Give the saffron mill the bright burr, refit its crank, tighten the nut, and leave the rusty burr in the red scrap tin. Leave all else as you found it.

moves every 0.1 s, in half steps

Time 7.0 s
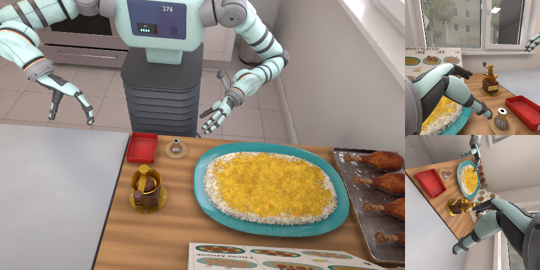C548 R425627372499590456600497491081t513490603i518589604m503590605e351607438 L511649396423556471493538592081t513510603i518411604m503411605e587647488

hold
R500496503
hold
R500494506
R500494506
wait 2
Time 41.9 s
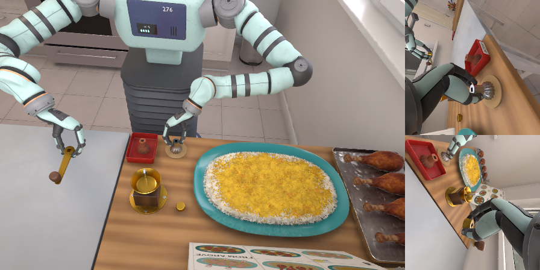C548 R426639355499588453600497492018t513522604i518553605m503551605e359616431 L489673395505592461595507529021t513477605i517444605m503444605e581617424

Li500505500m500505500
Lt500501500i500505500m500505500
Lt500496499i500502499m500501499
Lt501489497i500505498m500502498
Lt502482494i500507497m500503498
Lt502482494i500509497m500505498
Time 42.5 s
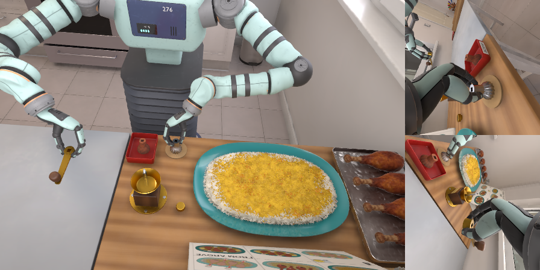C548 R426639355499588453600497492018t513522604i518553605m503551605e359616431 L489673395505592461595507529016t513475604i518446605m503446605e581617424

Li499510497
Lt501485495m501506498
L500492503
L500474503
L500450500
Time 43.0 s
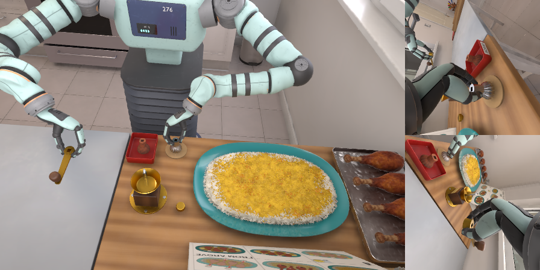C548 R426639355499588453600497492018t513522604i518553605m503551605e359616431 L489672395505592461595507530015t513474604i517446605m504446605e581616424

L497428494
L493414487500498500500
L488410473500496500500
L481412457500496500500e478430469
L478420443500494500500
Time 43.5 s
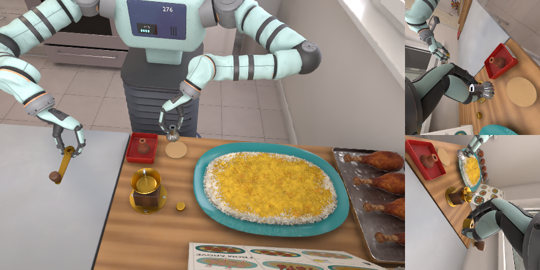C548 R426639355499588453600497492018t513522604i518553605m503551605e359616431 L487649388506592461595507532015t513474604i517446605m504446605e579599417

L474428433500492500500
L470440429500492500500
L470452429499492501500
L471470428499492501500
L473486429499492499500
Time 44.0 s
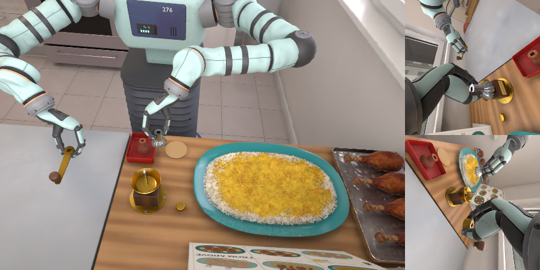C548 R426639355499588453600497492018t513522604i518553605m503551605e359616431 L480636370509592462592507538015t513474604i517446605m504446605e568590409

L473496429497492500500
L473500432499492501500
L477502442499494501500
L482502453497496500500
L492500474
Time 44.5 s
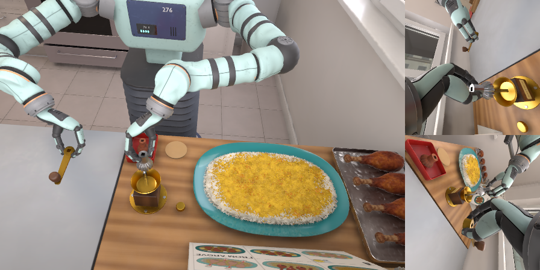C548 R426639355499588453600497492018t513522604i518553605m503551605e359616431 L471636351512592463589507544015t513474604i517446605m504446605e556592404

L500498494497498500500
hold
hold
hold
hold
L500498503
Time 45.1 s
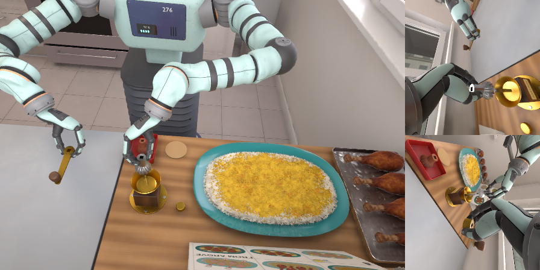C548 R426639355499588453600497492018t513522604i518553605m503551605e359616431 L471636350512592462589507545015t513474604i517446605m504446605e556592403

hold
L503498503
hold
hold
hold
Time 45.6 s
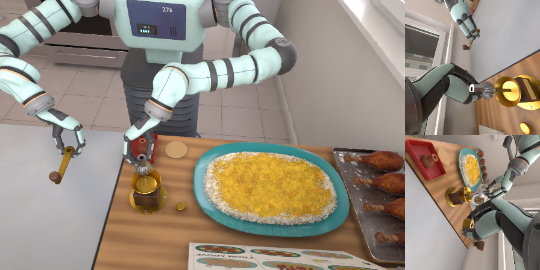C548 R426639355499588453600497492018t513522604i518553605m503551605e359616431 L471636349512592462589507545015t513474604i517446605m504446605e556593403

L501498501504500501500
L501502501508500503500
L503506503508502503500
L501506504
L501506504
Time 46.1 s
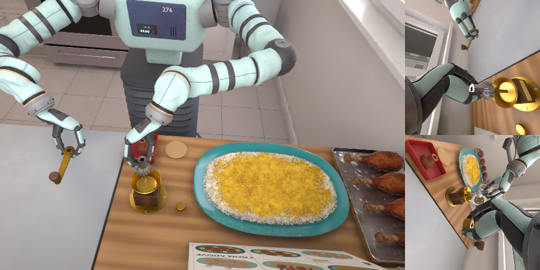C548 R426639355499588453600497492018t513522604i518553605m503551605e359616431 L471638350510594467589506545015t513474604i517446605m504446605e556593403

L503506503
L501506501
L500506503
L500506503
L503506503
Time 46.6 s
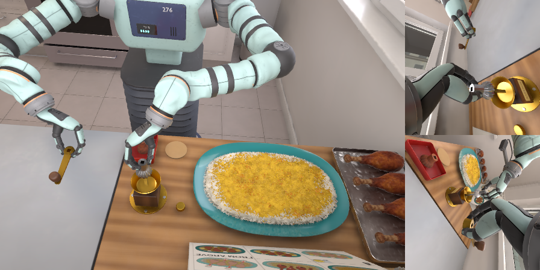C548 R426639355499588453600497492018t513522604i518553605m503551605e359616431 L471641350510594467589506545015t513474604i517446605m504446605e555595403

L503506503
L501506504
L500504503
hold
Rt501520494i499485495m501494498
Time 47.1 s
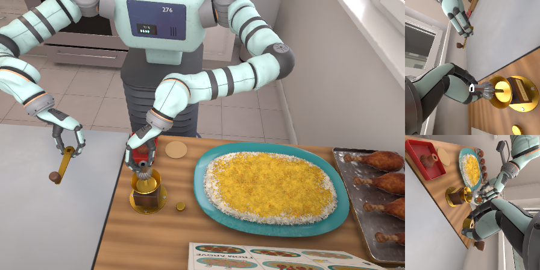C548 R426639355499588453600497492018t513522604i518553605m503551605e359616431 L471643349510594467589506545015t513474604i517446605m504446605e555596403

hold
hold
hold
Lt500486496
hold
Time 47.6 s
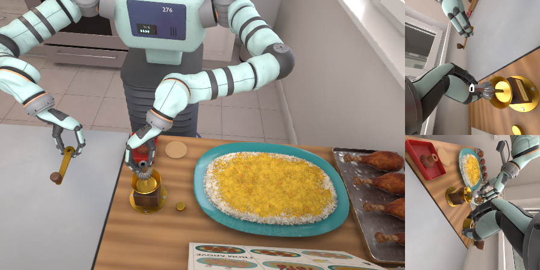C548 R426639355499588453600497492018t512522604i518553605m504551606e359616431 L471643350510594467589506545015t513474604i517446605m504446605e555596403

hold
L501514504
L501534504
L503544503
L503546503
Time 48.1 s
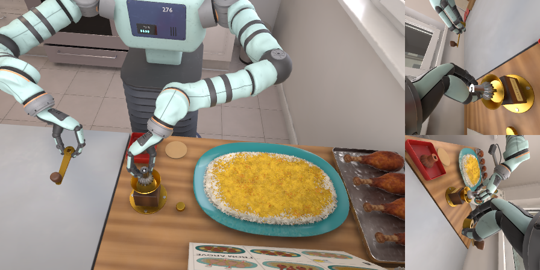C548 R426639355499588453600497492018t512522604i518553605m504551606e359616431 L472651350510594467589506545015t512475604i517447605m504447605e555601404

L501538504
L500524503
Rt503520494 L500510503
hold
Lt502485495i500510497
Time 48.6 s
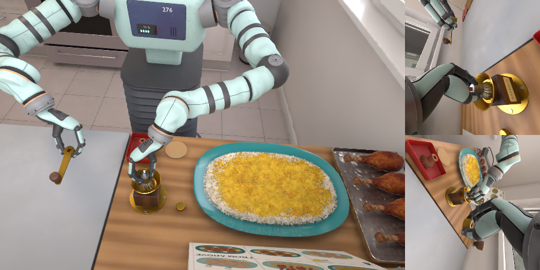C548 R426639355499588453600497492018t513522604i518553605m504551606e359616431 L471656350510594467589506545015t512475604i517447605m504447605e554605404

hold
L503498503t501488497i500507498m500504499
Lt500496499i500502499m500501499
R503496503 Lt500501500i499500500m500499500
L501496501t500502500i499499500m500499500
Lt500502500i499498500m500498500
Lt500502500i500498500m500498500
R504496501 L501492504t500506500i500494500m500494500
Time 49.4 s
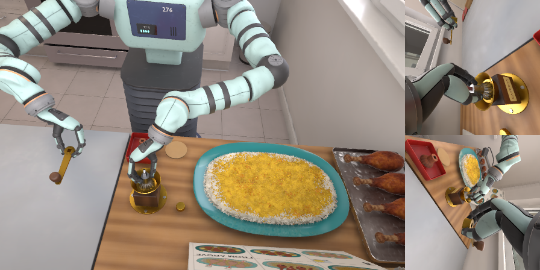C548 R426639355499588453600497492018t513522604i518553605m504551606e359616431 L471656350510594467589506545021t512477605i517444605m503444605e555605404

R507496501 L500474511t500507500i501493500m500493500
R513496502 L498452518e503468497
R525498500497500500500 L505434520504496501500
R541500499494500500500 L521428513507492504500
R559500495493500501500 L551450492513484507500t501501500
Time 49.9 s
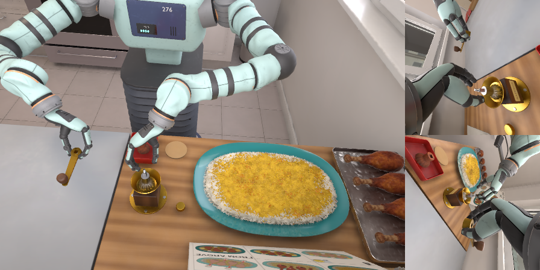C548 R431640355499587451600496492018t513522604i518553605m504551606e362617429 L473643353510595469588506547034t512484605i518437605m503437605e558596404

R575502494492498500500 L580478473517476509500
R582502492492498500500 L590500463520474512500
R579502492491498503500 L581520463520472512500
R578502494490498501500 L560548470518474510500
R578502494492498500500 L538574476517476509500
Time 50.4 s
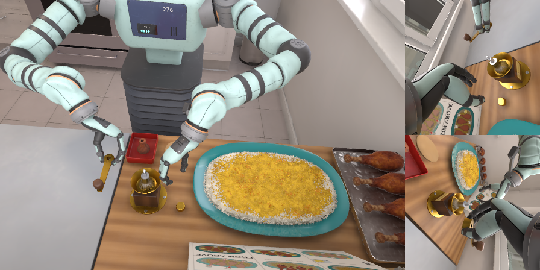C548 R451641352499584446600497493018t513522604i518553605m504551606e375621420 L492645345506599487575505566035t513484605i518437605m503437605e567597409

R576502495492500500500 L519588482513480507500
R574500495492500500500 L507590487511484506500
R562502495492498500500 L503576492508486506500
R548500498 L501554496506490503500
R525498503 L500526500
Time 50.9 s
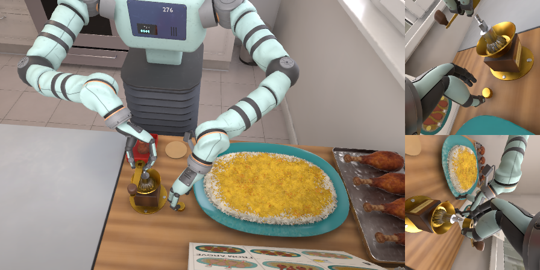C548 R471643349499580440600497495018t514522604i518553605m504551606e389623414 L496669340500600500562500578035t513484605i518437605m503437605e563609408

R506496503 L500506503500498500500
hold
hold
hold
hold
L497494503
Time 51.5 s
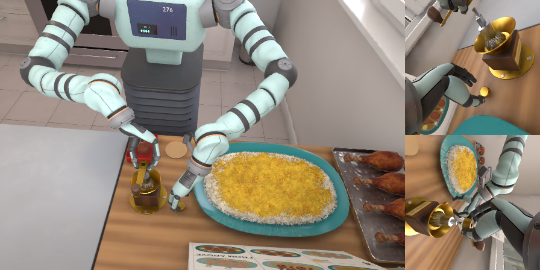C548 R472643349499580440600497495018t514522604i518553605m504551606e390623414 L496670340500600500561500579035t513484605i518437605m503437605e563609408

R497496503 L496494501
hold
hold
hold
R500498503499500501500 L500500503
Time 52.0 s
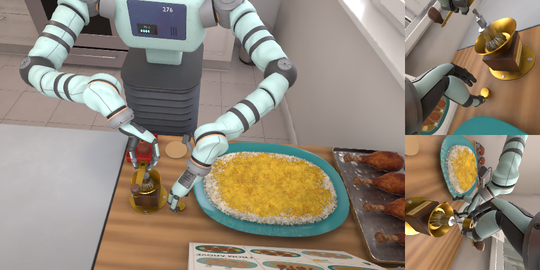C548 R472643349499580440600497495018t514522604i518553605m504551606e390623414 L496670340500600500561500579035t513484605i518437605m503437605e562609408

R499502504497498503500 L500504503
R499506504 L499506504
R497506503 L497506503
R499506501 L497506503
R500508503 L500508503
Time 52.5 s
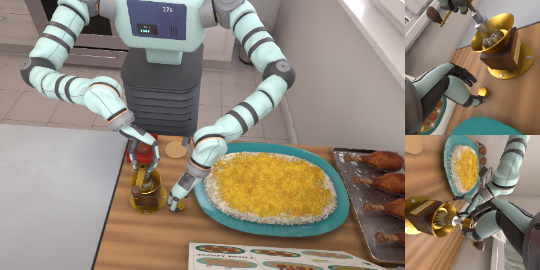C548 R472645349499579439600498496018t514522604i518553605m504551606e390624415 L496673340500600500561500579035t513484605i518437605m503437605e562611408

R500508503 L500508503
R500506503 L500508503
R499506504 L500508503
R499506504 L499506504
R500506503 L499506504
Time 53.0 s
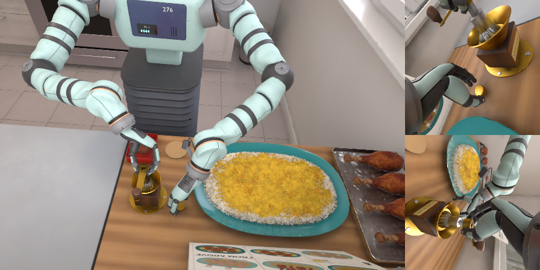C548 R472648349499579439600498496018t514522604i518553605m504551606e390626415 L496676340500600500561500579035t513484605i518437605m503437605e561612408

R500506503 L499508504
R499508501 L499508501e492504497
R497508503 L499506501e493500496
R497506503 L499506504
R497508503 L499506504
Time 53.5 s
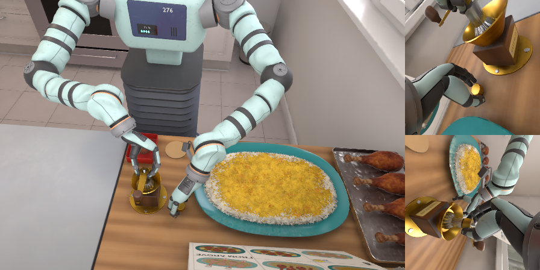C548 R472651349499579439600498496018t513522604i518553606m504551606e390627416 L496679340500600500561500579035t513484605i518437605m503437605e561613408

L497504503
R497500503
hold
hold
Rt501515496i499488496m500496498 L500496503t500497500i500503500m500503500
Rt500505499i499496499m500498499 L500496503500502500500t500495500i500505500m500505500
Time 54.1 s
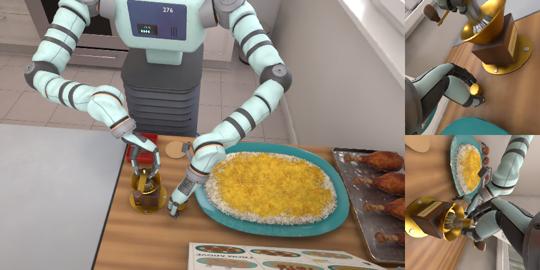C548 R472652349499579439600498496018t513522604i518553606m504551606e390628416 L496680340500600500561500579034t513484605i518438605m503438605e560614408

Rt500499500i500501500m500501500 Lt500495500m500505500
Rt500499500i500501500m500501500 Lt500495500i500505500m500505500
Rt500498500i500502500m500502500 Lt500495500i500505500m500505500
Rt500498500i500502500m500502500 Lt500496500i500505500m500505500
Rt500495500i500506500m500507500 Lt500501500i500501500m500505500
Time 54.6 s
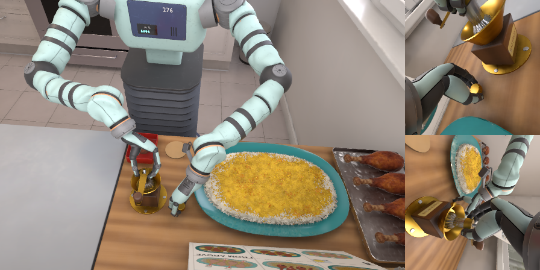C548 R472652349499579439600498496023t513520604i518557606m504554606e390628416 L496680340500600501562500578021t513478605i518444606m503445606e560614408

Rt500494500i500508499m500511499 Lt500496499i500502499m500501499
Rt500497500i500506499m500508499 Lt501489497i500506498m500502499
Ri500502500m500504499 Lt501482495i499509497m500503498
Lt501483495i499509497m500504498
R501494504 L500492503i499511497m500506498
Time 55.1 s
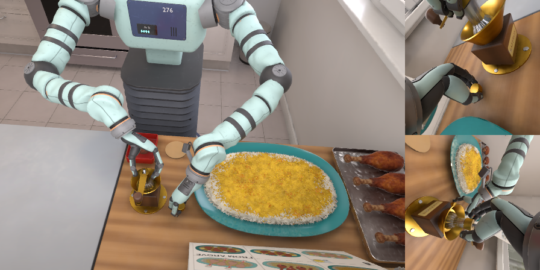C548 R472652349499579439600498496036t513515604i518563605m504563605e390628416 L496680340500600501562500578019t513477604i518445605m503445605e560614408

R501480516 L500476503500494500500
R500462528 L499454504500488500500
R492448541501500501500e486486500 L499432504500480500500
R484442549503500500500 L499412501499476499500
R456450546504504499500 L497404503500474500500
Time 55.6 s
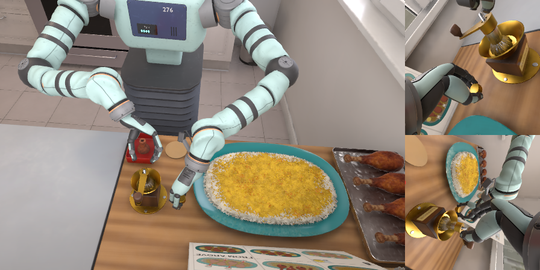C548 R470642357499579439600498495035t513516604i518563606m504563605e386625416 L496666340500600500551500586019t513476604i517445605m503446605e563606408

R426464536507506499500 L497404503500472500500
R411474529510508499500 L491410506500470500500
R406480527511508497500 L483418508500470500500
R406482527511508497500 L472436511500468500500
R408482526510508499500 L459456515500468500500
